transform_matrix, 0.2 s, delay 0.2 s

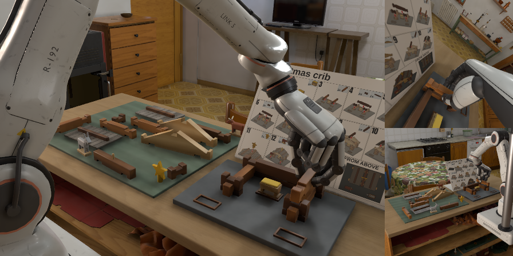R 615 -229 95, 1 1 -100, 5 -100 -1, 15, tips 21 48 177, 34 84 178, 9 84 178, -14 60 79, -31 60 72. Base. Camera -101 -455 502, 72 57 -39, 62 -78 1
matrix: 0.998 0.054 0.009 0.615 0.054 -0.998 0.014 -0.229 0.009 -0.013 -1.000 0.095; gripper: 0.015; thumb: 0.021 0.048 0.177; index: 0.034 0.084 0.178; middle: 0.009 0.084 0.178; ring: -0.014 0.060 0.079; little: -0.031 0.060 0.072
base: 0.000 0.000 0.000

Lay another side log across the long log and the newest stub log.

matrix: 0.999 0.037 0.012 0.615 0.036 -0.999 0.021 -0.229 0.013 -0.021 -1.000 0.091; gripper: 0.001; thumb: 0.022 0.058 0.174; index: 0.033 0.078 0.176; middle: 0.009 0.079 0.175
